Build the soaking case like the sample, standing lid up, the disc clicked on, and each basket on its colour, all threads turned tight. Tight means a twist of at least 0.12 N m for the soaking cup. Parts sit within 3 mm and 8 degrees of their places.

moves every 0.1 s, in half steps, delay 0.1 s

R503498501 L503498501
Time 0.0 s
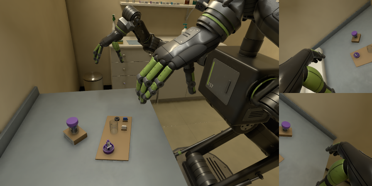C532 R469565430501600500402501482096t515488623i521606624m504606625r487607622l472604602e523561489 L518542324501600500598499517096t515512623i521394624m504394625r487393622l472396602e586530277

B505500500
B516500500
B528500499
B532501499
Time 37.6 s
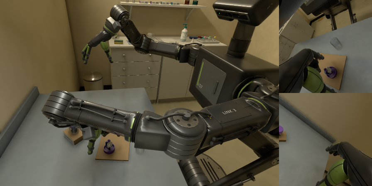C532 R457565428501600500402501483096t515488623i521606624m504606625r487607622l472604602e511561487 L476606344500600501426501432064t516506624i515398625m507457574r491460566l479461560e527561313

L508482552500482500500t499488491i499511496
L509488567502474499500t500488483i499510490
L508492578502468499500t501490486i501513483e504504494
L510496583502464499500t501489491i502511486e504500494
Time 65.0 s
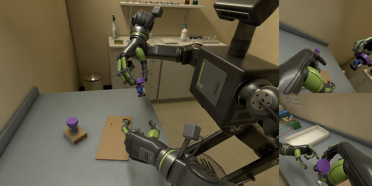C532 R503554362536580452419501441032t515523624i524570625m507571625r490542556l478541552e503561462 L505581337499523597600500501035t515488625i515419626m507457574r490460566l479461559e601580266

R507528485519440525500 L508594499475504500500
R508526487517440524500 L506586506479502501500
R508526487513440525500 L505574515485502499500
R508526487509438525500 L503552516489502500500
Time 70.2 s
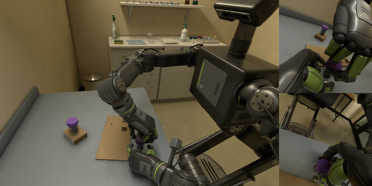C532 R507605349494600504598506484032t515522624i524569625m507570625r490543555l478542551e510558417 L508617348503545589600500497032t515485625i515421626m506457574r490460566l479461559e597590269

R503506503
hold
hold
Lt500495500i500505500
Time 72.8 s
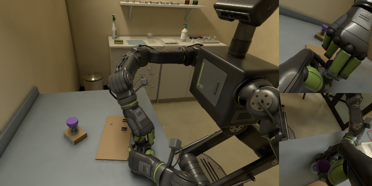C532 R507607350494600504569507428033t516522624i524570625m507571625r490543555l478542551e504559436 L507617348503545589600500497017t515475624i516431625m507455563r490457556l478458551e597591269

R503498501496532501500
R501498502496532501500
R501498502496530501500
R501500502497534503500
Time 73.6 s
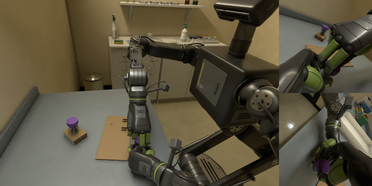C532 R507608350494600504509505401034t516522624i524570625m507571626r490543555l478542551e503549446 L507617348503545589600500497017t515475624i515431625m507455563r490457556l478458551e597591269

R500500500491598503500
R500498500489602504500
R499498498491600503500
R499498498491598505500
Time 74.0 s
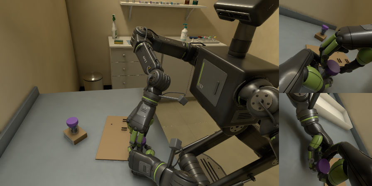C532 R507608350494600504441500419033t515522624i524570625m507571626r490543555l478542551e506541440 L507617348503545589600500497017t515475624i515431625m507455563r490457556l478458551e597591269

R497498499491596505500
R498498501493596505500 L503500503
R499498503493598505500
R499500503493598505500
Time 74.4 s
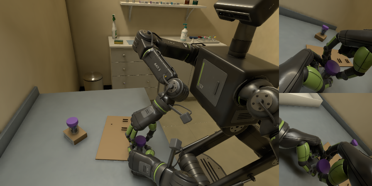C532 R507609350494600503405496468033t514522624i524569625m507571626r490543555l478542551e509542424 L507617348502545589600500497017t515475624i515431625m507455563r490457556l478458551e597591269

R499500503495594504500
R499500503497566503500t505528492i498487497m499485494
R501500504501528502500
hold
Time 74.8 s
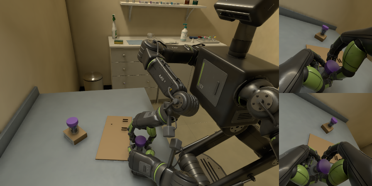C532 R507609349494600503408493539033t514522624i524569625m507571626r490543555l478542551e515548410 L507617348502545589600501497017t515474624i516431625m507455563r490457556l478458551e597591269

hold
R501500502500498500500t503524494i498489497m500487495
R501500502500496500500t501510498i499495499m500495498
R499498503502494499500t500499500i500501500m500501500e498506501
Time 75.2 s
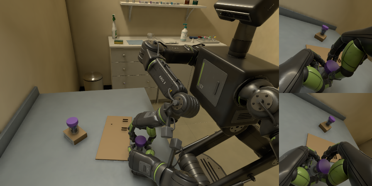C532 R507609349494600503409493540033t515522624i524569625m506571626r490543555l478542551e515548410 L507617348502545589600501497017t515475624i516431625m507455563r490457556l478458551e597591269

R501498502503492501500t500497500i500503500m500503500e496510506
R501498504501490502500t500496500i500505500m500505500
R503496503500484500500t500493500i500509500m500508500r500499504l501498503
R503492501500464500500l500499503e482514528
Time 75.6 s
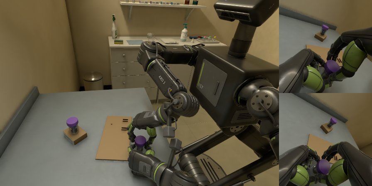C532 R507609350493600503407492535040t515518624i524573626m506574626r490543555l478542551e514549411 L507617348502545589600500497017t515475624i515431625m507455563r490457556l478458551e597591269

R501490502501442502500t500498500i500504500m500503500r500498507l500499503e472518548
R499492504501422502500r500499504l501497504e466516571
R501494504501404502500l501498504e461532594
R501496504503396501500r500500502
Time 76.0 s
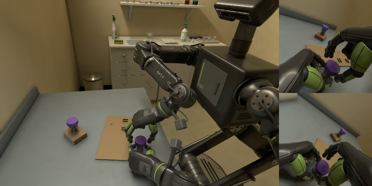C532 R506608350492600501400492504051t515513624i524580626m506580626r490541561l478541554e508552421 L507617348503545589600500497017t515475624i515431625m507455563r490457556l478458551e597590269

R499496503503396501500r500500502l500500502
R499498503503396501500r500500502
R499500504504398501500r500500502l500500502
R501498504504408499500
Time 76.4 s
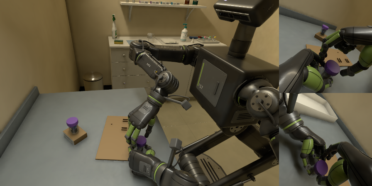C532 R506607350492600496432492427051t515514624i524580626m506580626r490541564l478539558e503556443 L507617348502545589600500497017t515475624i515431625m507455563r490457556l478458551e597591269

R501498502502420499500
R499498503502426499500
R499498503504426499500
R500498500504426499500
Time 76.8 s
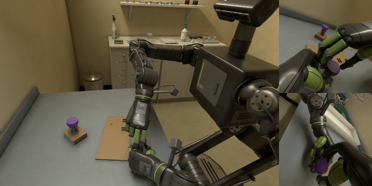C532 R507607350494600494481493402051t515514624i524580626m506580626r490541566l478539560e502557452 L507617348502545589600500497017t515475624i515431625m507455563r490457556l478458551e597591269

R501498502504426499500e499530473
R501498502504420499500
R501496502504414501500
R501498502506406500500
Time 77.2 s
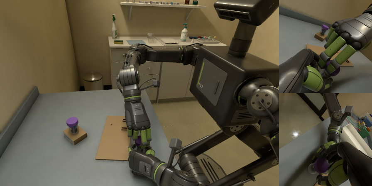C532 R506606350498600495543496410051t515514624i524580626m506580626r490541566l478539560e502563447 L507617348503545589600500497017t515475624i515431625m507455563r490457556l478458551e597590269

R503498501506398500500e518490394
R503498501506402500500e527472391 Le500504500
R501494502506416500500
R501494504504444501500
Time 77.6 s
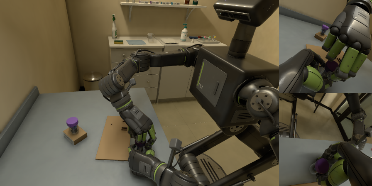C532 R506606350501600498591498459051t515514624i524580626m506580626r490541566l478539560e506563427 L507617348503545589600500497017t516475624i515431625m507455563r490457556l478458551e597591269

hold
hold
hold
hold
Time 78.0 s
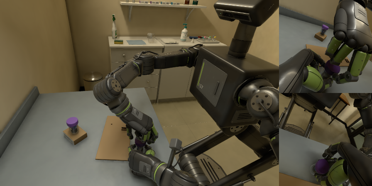C532 R506606350501600499599499483051t515514624i524580626m506580626r490541566l478539560e509562418 L507617348503545589600500497017t516475624i515431625m507455563r490457556l478458551e597591269

hold
hold
R500500500
hold
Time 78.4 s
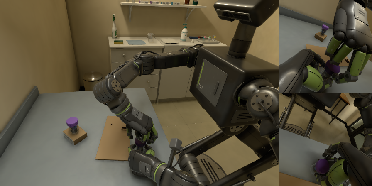C532 R506606350501600500598499483051t515514624i524580626m506580626r490541566l478539560e509562418 L507617348503545589600500497017t516475624i515431625m507455563r490457556l478458551e597591269

hold
hold
R503504503t500502500i500499500m500498499
R505508502501500502500t500510499i499495499m500495498r500500499l501501499
R505506502t500510500i500489500m500489500r500499500l501500500
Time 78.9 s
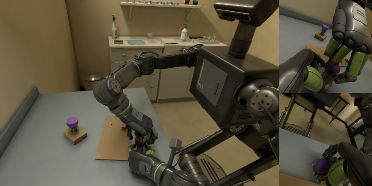C532 R506607350500600500598500483050t515514624i524579626m506579626r490541566l478539560e509563418 L507617348503545589600500497017t516475624i515431625m507455563r490457556l478458551e597591269

R503502503t500511500i500488500m500489500
Rt500502500i500499500m499500500
R501500502t502518496i499495498m500495497r500501498l500500498
Rt503532489i498488496m500488495r500500497
